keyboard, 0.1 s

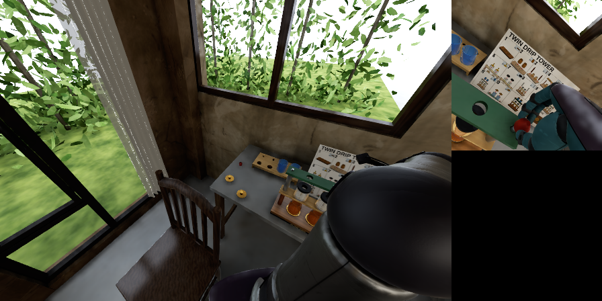R 495 441 335, 0 100 0, 56 0 83, 15, tips 14 31 124, 23 60 125, 6 61 125, -10 43 56, -22 42 50. Base. Camera 1529, 0 62 79, 100 0 0

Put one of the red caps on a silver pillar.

> f4 x15
